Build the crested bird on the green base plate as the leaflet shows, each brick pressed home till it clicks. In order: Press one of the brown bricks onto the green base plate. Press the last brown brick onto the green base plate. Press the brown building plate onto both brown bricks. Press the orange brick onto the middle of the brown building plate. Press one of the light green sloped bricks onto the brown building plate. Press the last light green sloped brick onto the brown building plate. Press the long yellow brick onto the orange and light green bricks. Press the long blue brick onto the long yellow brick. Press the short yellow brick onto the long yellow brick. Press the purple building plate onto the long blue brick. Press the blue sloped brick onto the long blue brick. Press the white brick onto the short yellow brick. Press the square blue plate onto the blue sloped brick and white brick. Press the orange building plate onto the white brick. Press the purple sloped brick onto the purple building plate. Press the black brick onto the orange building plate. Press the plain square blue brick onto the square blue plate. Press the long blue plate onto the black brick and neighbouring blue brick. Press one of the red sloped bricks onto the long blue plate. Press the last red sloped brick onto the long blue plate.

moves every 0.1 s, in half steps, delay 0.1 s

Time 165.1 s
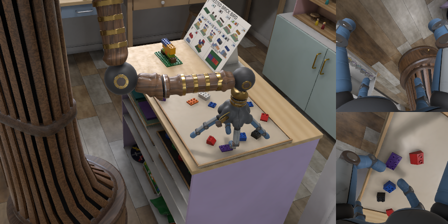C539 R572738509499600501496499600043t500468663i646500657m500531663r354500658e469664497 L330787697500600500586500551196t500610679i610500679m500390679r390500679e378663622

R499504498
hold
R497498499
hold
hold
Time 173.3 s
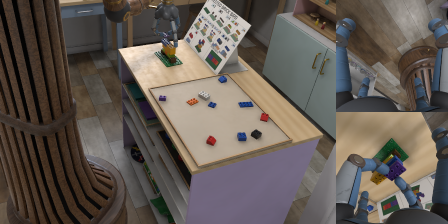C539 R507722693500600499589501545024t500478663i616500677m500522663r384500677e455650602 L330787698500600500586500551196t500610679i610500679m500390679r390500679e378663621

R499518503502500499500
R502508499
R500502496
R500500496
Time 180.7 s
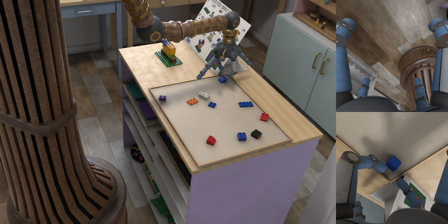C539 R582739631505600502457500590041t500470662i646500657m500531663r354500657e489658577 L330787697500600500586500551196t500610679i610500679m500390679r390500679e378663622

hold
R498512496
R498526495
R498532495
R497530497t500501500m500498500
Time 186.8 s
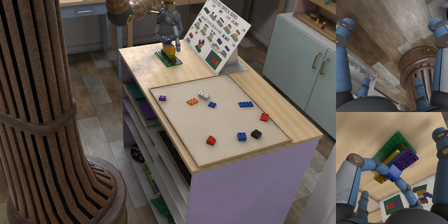C539 R511727686502600495589500545025t500478662i616500677m500523662r385500677e458653599 L330787698500600500586500551196t500610679i610500679m500390679r390500679e378663621

R501512497
R501516497497498499500
R501518497
R500514496
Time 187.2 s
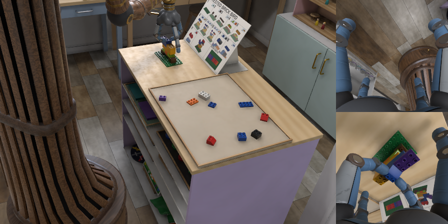C539 R511728686503600494589500546025t500478661i616500677m499523661r385500677e459652599 L330787697500600500586500551196t500610679i610500679m500390679r390500679e378663622

R500514496
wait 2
R500508496t500508496m500487493
R500502496t500500501m500499500
R500498496t500499500m500501500
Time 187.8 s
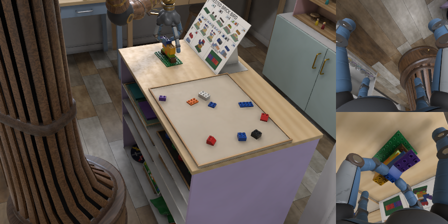C539 R511728686503600494589500546026t500478661i616500677m499523661r385500677e459652599 L330787697500600500586500551196t500610679i610500679m500390679r390500679e378663622

R500496496t500498500
R500496496t500498499m500502499
Rt500497499m500502499
Rt500497500m500504500
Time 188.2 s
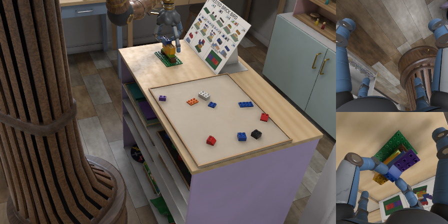C539 R511728686503600494589500546030t500475661i616500677m499525661r385500677e458653599 L330787698500600500586500551196t500610679i610500679m500390679r390500679e378663622

Ri504500498r496500498
R501496497t500498501i516500492m500503501r484500491
R501488497t500498501i520500488m500502501r480500489
R500476496t500498501i517500489m501502501r480500488
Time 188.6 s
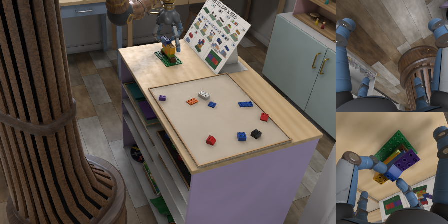C539 R511727686503600494589500546037t500472661i622500674m499529661r380500675e458653599 L330787698500600500586500551196t500610679i610500679m500390679r390500679e378663621

R497460493t500498501i512500491r486500490
R490450487i510500492m500501501r490500492
R477458464500498500500i507500494m500501501
R470474439500496500500i505500496
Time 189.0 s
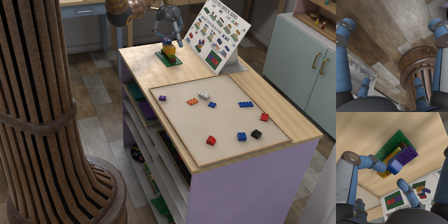C539 R510719685503600494589500546041t500470662i641500662m500530662r360500662e457654598 L330787698500600500586500551196t500610679i610500679m500390679r390500679e378663621

R494498410500494500500r497500497
R525516392499492503500
R546524389500490504500
R556524393501488502500r496500497
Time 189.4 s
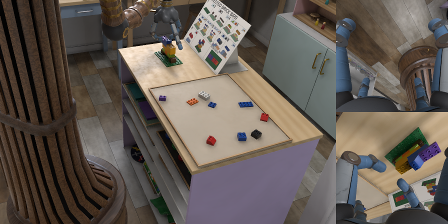C539 R509718668504600495587499550041t500469663i646500657m500531663r356500660e455663581 L330787697500600500586500551196t500610679i610500679m500390679r390500679e378663622

R562524395501488502500
R562524395501488502500r497500497
R561522397501490502500r499500499
R562522399501490502500
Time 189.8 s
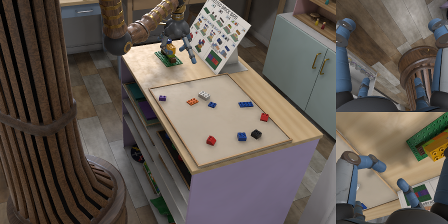C539 R522723645503600497581500558041t500469663i646500658m500531663r354500657e459669564 L330787697500600500586500551196t500610679i610500679m500390679r390500679e378663622

R563522398503488501500
R562522399503488501500
R562522399501490502500
R561522402501490502500
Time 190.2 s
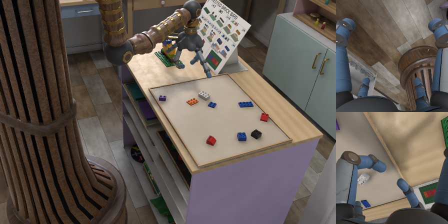C539 R536728622501600499576500565041t500469663i646500658m500531663r354500657e461671551 L330787697500600500586500551196t500610679i610500679m500390679r390500679e378663622

R555522409500492500500
R546522422500494500500
R537520437
R530518451499498498500
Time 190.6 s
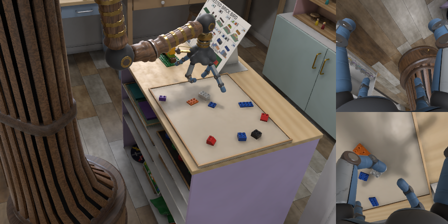C539 R550734601499600500571500570041t500469663i646500658m500531663r354500657e463672545 L330787697500600500586500551196t500610679i610500679m500390679r390500679e378663622

R519518465
R512516477
R506512489
R502506495500500500500
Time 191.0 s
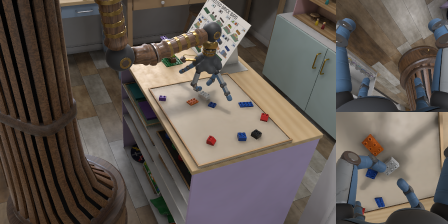C539 R554738595500600500571500571041t500469663i646500658m500531663r354500657e463672544 L330787697500600500586500551196t500610679i610500679m500390679r390500679e378663622

R498502496
R497500499
hold
hold
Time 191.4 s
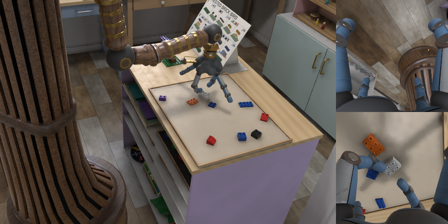C539 R554739594500600500571500571041t500469663i646500658m500531663r354500657e463672544 L330787697500600500586500551196t500610679i610500679m500390679r390500679e378663622

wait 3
R497498499
hold
hold
R499512498
R501524497
